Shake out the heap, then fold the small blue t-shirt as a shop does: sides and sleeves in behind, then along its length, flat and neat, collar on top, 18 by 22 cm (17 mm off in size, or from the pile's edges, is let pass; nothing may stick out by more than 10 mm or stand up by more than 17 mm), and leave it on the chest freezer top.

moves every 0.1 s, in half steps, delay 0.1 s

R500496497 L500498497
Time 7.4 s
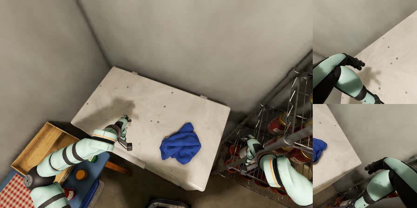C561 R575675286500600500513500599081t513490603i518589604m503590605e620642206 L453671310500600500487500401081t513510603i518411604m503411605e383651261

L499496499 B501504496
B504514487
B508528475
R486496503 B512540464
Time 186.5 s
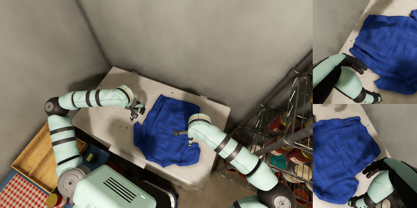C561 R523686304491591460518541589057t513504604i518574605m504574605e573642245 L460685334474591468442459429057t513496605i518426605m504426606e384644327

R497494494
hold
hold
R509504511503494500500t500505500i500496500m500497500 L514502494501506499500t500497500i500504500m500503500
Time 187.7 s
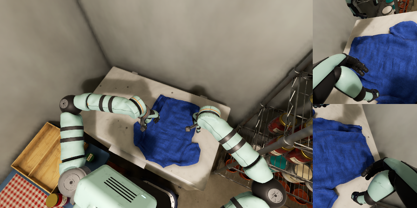C561 R533692320505596471489530595037t513516604i518564605m504567605e574653249 L479690324476595483419470449042t513488605i518434605m504432606e396648331

R522522540513474498500 L553518467507526490500
R521522539513474495500 L553518467507526490500
R520522538513474495500 L551520466504526490500
R518522536511474497500 L551522466504526490500
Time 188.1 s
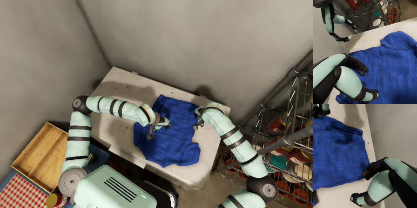C561 R539697330512597481470522593044t513512604i518568605m504568605e574661252 L491695318480598492409478465044t513489605i518432605m504432606e406653333

R517524535511474500500 L551522466504524490500
R517524535510476501500 L553522467501522490500e550546500
R514526535510478501500 L554524466500522492500
R511528535509478503500 L553528464500520492500
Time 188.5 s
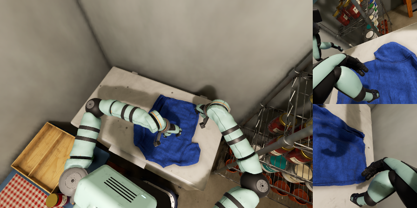C561 R543703339514599491453515587044t513511604i518568605m504568605e573669255 L504700311485599496403485482044t513489605i518432605m504432606e417661334

R510526534509478503500 L553530464501520490500
R507528534509478503500 L553530464501520490500
R505528535509478503500 L553532464500520492500
R504530534510478501500 L554534463500520492500
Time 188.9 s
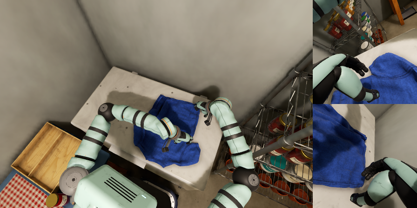C561 R545710347512599499438509578044t513511604i518568605m504568605e569676260 L516707304491600499400491498044t513489605i518432605m504432606e428669332

R501532534510478501500 L553536462500520492500
R500532533509478503500 L553536462500520492500
R498532531509480503500 L551536463498520490500
R496526524507484501500 L542530470500516492500
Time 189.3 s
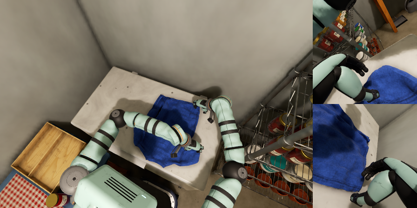C561 R545718356509599507426502567044t513511604i518568605m504568605e562681266 L529716296496600500401496514044t513489605i518432605m504432606e439678327

R496518516506488500500 L529522478501510493500
R495508506 L514510488
R496500499
hold
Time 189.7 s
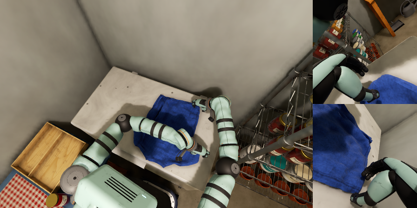C561 R545722359508599511421500561044t513511604i518568605m504568605e556683270 L535720292500600500402500520044t513489605i518432605m504432606e444684323

hold
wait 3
R494496497 L496496499
hold
L497498500
